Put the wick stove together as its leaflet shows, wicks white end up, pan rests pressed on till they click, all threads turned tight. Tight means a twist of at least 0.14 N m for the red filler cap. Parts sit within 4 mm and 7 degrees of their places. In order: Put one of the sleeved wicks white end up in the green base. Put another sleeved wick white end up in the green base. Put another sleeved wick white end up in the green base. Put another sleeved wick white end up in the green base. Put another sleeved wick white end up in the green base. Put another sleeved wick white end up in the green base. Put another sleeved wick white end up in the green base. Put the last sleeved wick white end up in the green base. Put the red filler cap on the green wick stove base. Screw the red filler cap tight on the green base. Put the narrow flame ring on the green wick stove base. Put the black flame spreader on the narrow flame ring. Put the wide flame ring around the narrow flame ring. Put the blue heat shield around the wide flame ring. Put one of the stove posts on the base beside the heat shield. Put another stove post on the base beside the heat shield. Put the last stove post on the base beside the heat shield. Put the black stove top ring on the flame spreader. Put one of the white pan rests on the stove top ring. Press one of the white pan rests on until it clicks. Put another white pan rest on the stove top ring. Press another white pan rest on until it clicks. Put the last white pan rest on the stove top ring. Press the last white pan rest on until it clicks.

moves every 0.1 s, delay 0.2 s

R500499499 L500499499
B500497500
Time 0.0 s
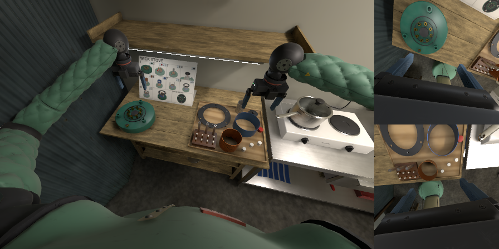C552 R576607355500600500600500492110e681566287 L431611392500600500600500492110e345604313

B499490500
B497481500
B496472500
L505496497 B495463500
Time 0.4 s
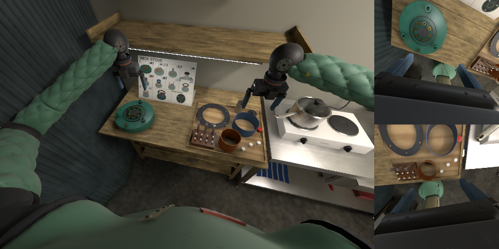C552 R576607354500600500600499492110e681566286 L432611392500600500600500492110e346604313

B493455500
B492449500
B492446500
R498498499 B492442500
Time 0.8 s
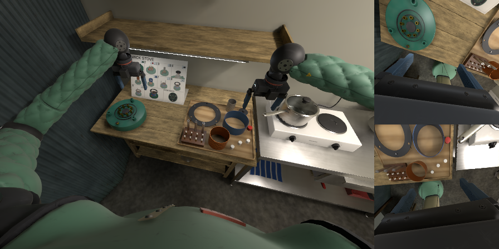C552 R576607355500600500600500492110e678566287 L431610392500600500600500492110e343604314

B492442500
B492444500
B493447500
B493451500
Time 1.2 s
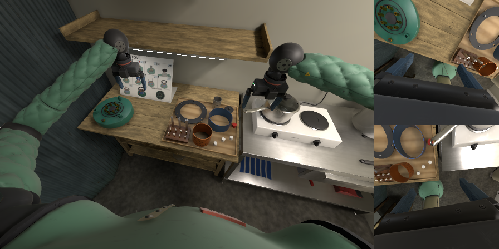C552 R575607355500600500600500492110e680566287 L431611392500600500600500492110e345604313

B494459499
B495466499
B497475500
B498484500
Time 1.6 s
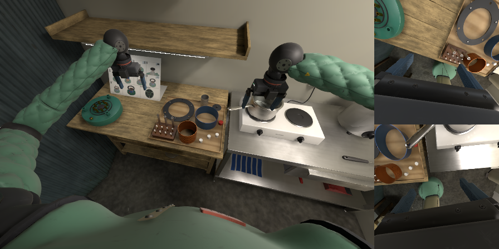C552 R575607355500600500600500492110e677566288 L430610392500600500600500492110e342604314

hold
hold
L499500498500500500460
L502503494500501500460e500495503
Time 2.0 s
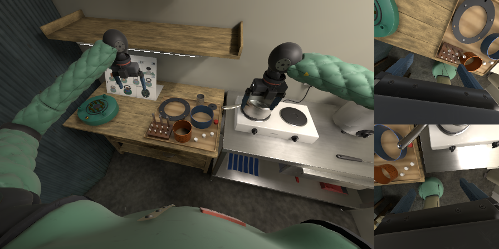C552 R575607355500600500600500492110e679566288 L430611392500600500600500492110e344604313

L507508489500501500460e492486500
L510518482501502500460e485479496
L513529475500504500460e483478494
L514537471500505499460e489492491
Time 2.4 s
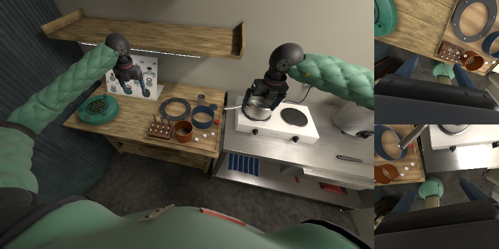C552 R575607355500600500600500492110e681566286 L434617386499600500599501489059e340598311

L513543471500505499472e497509489
L512547474500505499500e502518489
L511550477500504500500
L509552481500503500500
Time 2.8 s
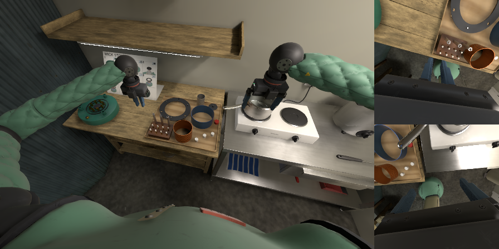C552 R575607355500600500600500492110e681566287 L440637375500600500598500482020e336598306

L507552485500502500500
L505549490
L503543494500501500500
L502533496
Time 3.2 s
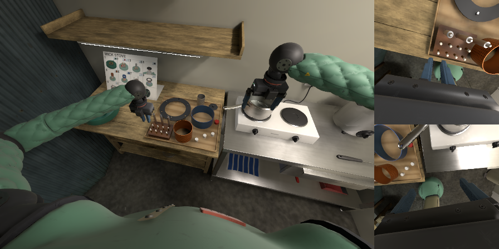C552 R575607355500600500600500492110e681566287 L443659370500600500598500479020e337607300

L500520498501501499500
L499507499
L499501499500500500500
hold
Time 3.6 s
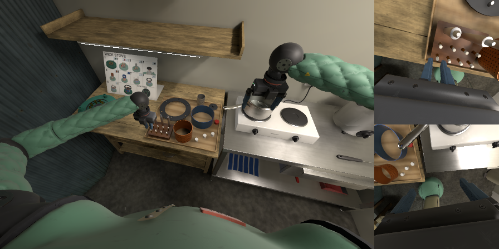C552 R575607355500600500600500492110e681566287 L443667370500600500598500478020e338610298

hold
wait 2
L501498498
L501497498
hold
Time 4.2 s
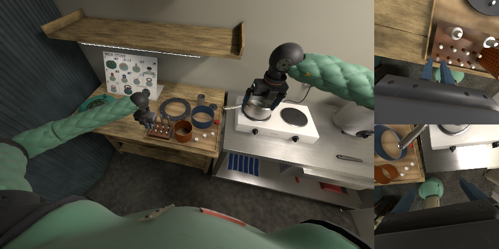C552 R575607355500600500600500492110e681566287 L443667370500600500598500478020e338610298

hold
hold
Le501495506
Le499487511
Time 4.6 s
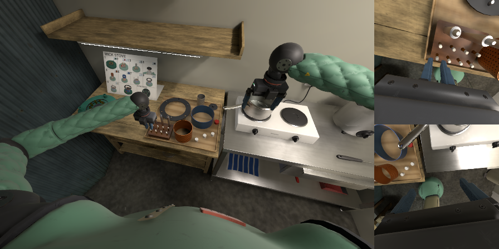C552 R575607355500600500600500492110e681566287 L443666369500600500598500478020e338610298

Le498482513
Le498481514
Le498481513
Le499482513
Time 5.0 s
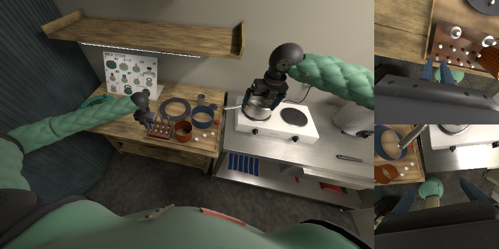C552 R575607355500600500600500492110e681566287 L443667369500600500598500478020e336602302

Le500482513
Le500482513
Le501482513
Le501482513
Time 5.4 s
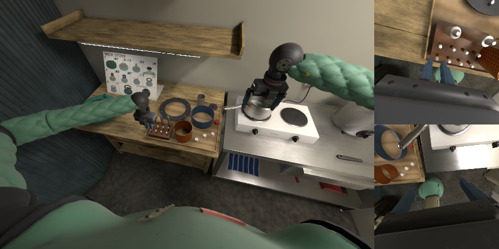C552 R575607355500600500600500492110e681566287 L443667369500600500598500478020e335594307

Le502483513
Le502484512
Le503483513
Le504483513
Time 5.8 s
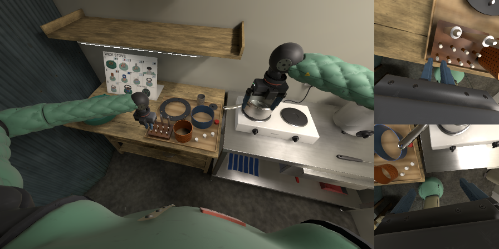C552 R575607355500600500600500492110e681566287 L443666369500600500598500478020e334585310

Le504487511
hold
hold
hold
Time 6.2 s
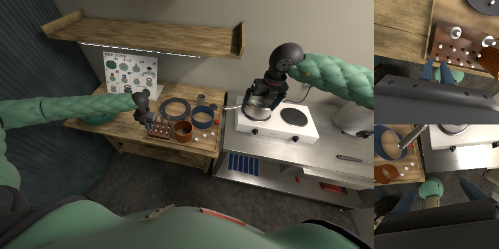C552 R575607355500600500600500492110e681566287 L443666369500600500598500478020e334579313

L501502500
L502506500
L502511500
L501514500
L500512499
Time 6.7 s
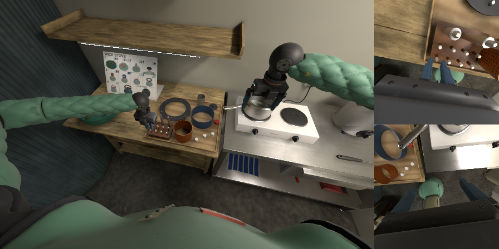C552 R575607355500600500600500492110e681566287 L444669370500600500598500478020e335581314

L499507499
L499503499
hold
hold
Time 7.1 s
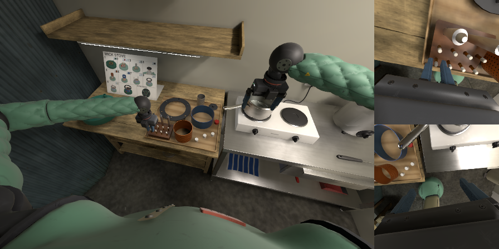C552 R575607355500600500600500492110e681566287 L443673370500600500598500478020e336583314

L500499499500500500480
hold
hold
hold
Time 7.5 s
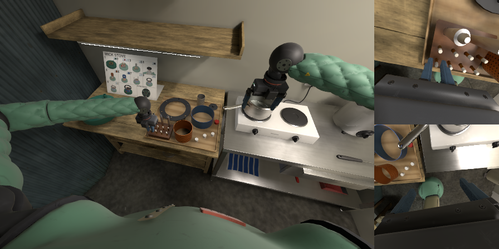C552 R575607355500600500600500492110e681566287 L443674370500600500598500478008e336583314

L500498499
hold
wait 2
L500493499
L500485499
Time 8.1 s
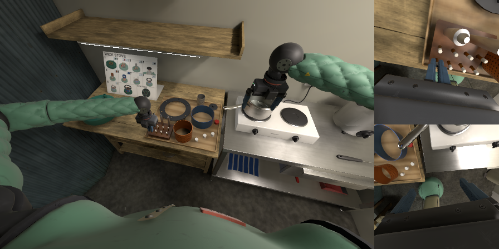C552 R575607355500600500600500492110e681566287 L443673370500600500598500478007e336583314

L499473500
L496461501e496483502
L489455504
L480454509
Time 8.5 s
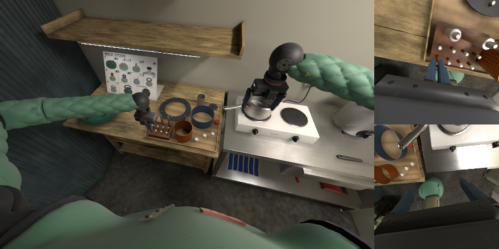C552 R575607355500600500600500492110e681566287 L443663370500600500598500478007e334578313

L469460513
L462470516
L457479519
L455485520
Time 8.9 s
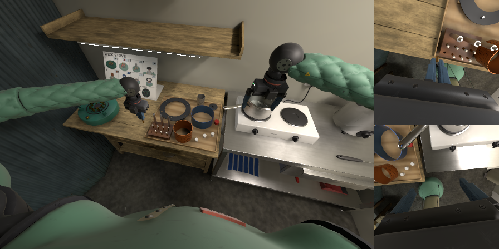C552 R575607355500600500600500492110e681566287 L430647376500600500598500478007e327569307

L452490522e489489485
L453493521e491488488
L453494521
L452494521
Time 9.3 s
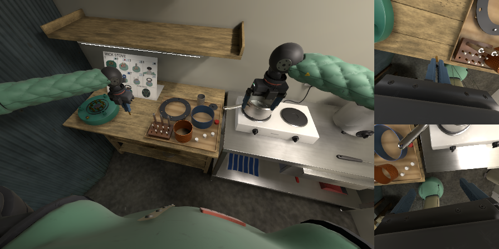C552 R576607355500600500600500492110e681566287 L408642386501600500598499478007e321563298

L453494521
L452493521
L453494521
L453494521
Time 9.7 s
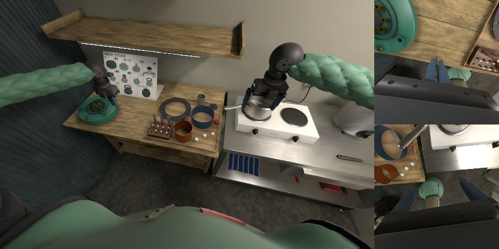C552 R576606355500600500600500492110e681566287 L387640396501600499598499478007e318561292

L452493521e501496503
L454493521
L454493521
L454495521
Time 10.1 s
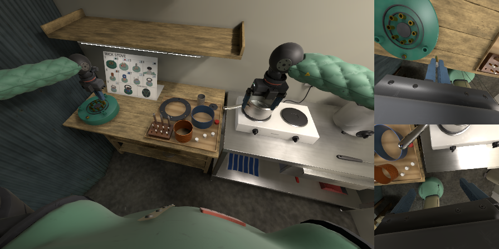C552 R576607355500600500600500492110e681566287 L366638405501600499598499478007e317559290

L453497521501500501500
L453501521
L455510520
L460518518e510507518
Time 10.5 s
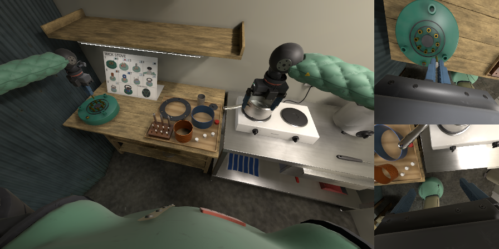C552 R576607355500600500600500492110e681566287 L348638413500600500598499478007e318560292

L470528513
L483531508
L493527503
L498516500
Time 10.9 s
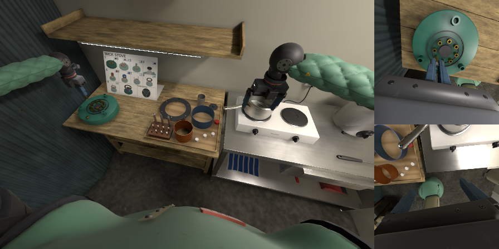C552 R576607355500600500600500492110e681566286 L334651420500600500598500478007e321563296

L501506499
hold
hold
hold
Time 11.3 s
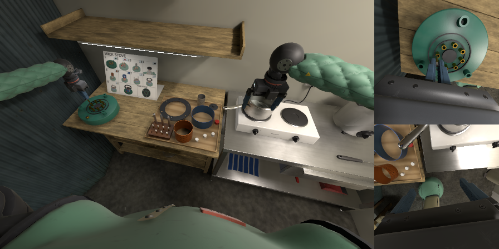C552 R576607355500600500600500492110e681566286 L334654420500600500598500478007e321565297

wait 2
L502498499
hold
L502497498
hold
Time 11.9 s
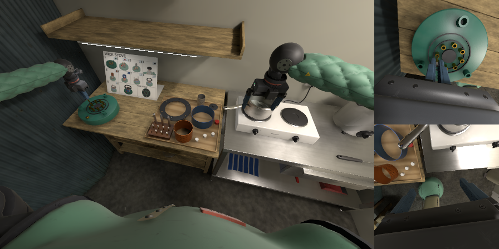C552 R576607355500600500600500492110e681566286 L334655420500600500598500478007e321565297

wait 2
L501499499
L501501499
L502504498
L501507498
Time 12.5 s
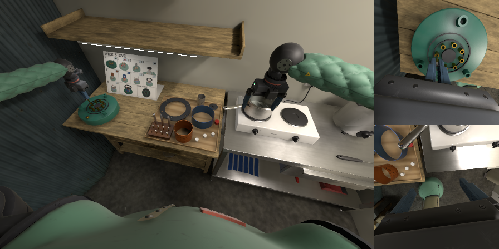C552 R576607355500600500600500492110e681566286 L334655420500600500598500478007e321565297

L501509499
L501509499
L500508499
L500507499
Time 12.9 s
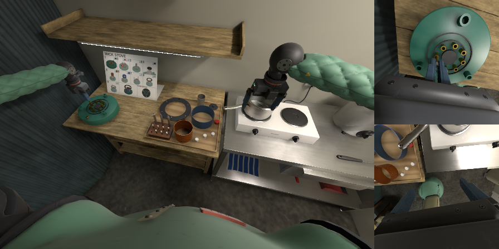C552 R576607355500600500600500492110e681566286 L334659420500600500598500478007e322566298

hold
hold
hold
hold
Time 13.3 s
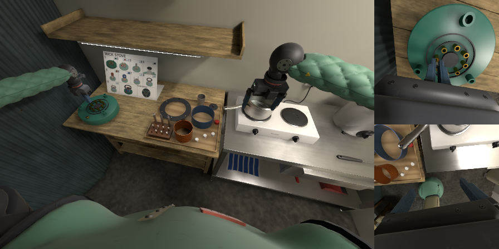C552 R576607355500600500600500492110e681566286 L334662420500600500598500478007e322567298

L501498499500500500511
hold
hold
hold
hold
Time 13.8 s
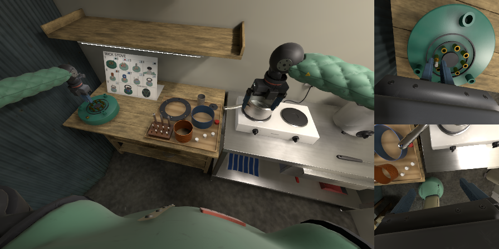C552 R576607355500600500600500492110e681566286 L334662420500600500598500478018e322567299

hold
hold
hold
hold
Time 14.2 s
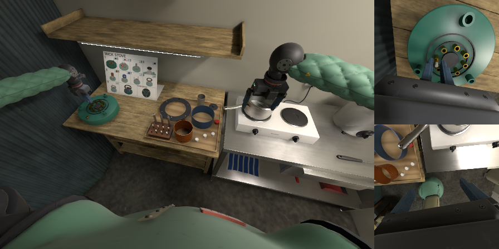C552 R576607355500600500600500492110e681566286 L334662420500600500598500478018e322567299

hold
hold
hold
hold
